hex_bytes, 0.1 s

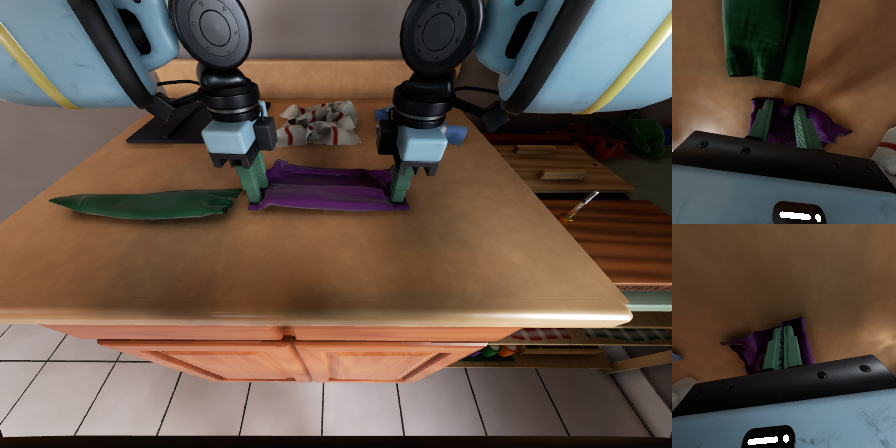R 102 244 286, -1 100 0, -3 0 -100, 2. L -133 245 298, -2 100 -4, 4 4 100, 30. Base. Head 0 49. Camera 1159, 0 75 66, 100 0 0

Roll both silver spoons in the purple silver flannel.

800800800800800800FFF7FF7F5804800800800C14800800800800800
